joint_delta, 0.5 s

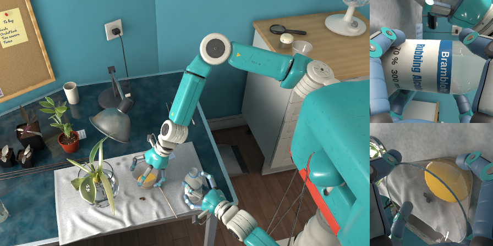R joints 99 51 -130 92 56 -22 -53, 594 -278 45, 53 10 -84, -72 59 -37, 84, tips 0 -51 123, 45 0 123, 0 47 123, -45 0 123. L joints 29 0 -49 84 -146 18 31, 443 -185 75, 45 -88 -14, 67 23 70, 81, tips 0 48 123, 46 0 123, 0 -46 123, -41 0 123. Torso joints 390. Camera 634 452 1052, -17 -68 -72, -97 23 1

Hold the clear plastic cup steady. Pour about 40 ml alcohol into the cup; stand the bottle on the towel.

R491511522504516487469485t500505500i488501499m501488499r510501500 L507508511524502526505485t500497500i487500498m500511499r509500499 T501
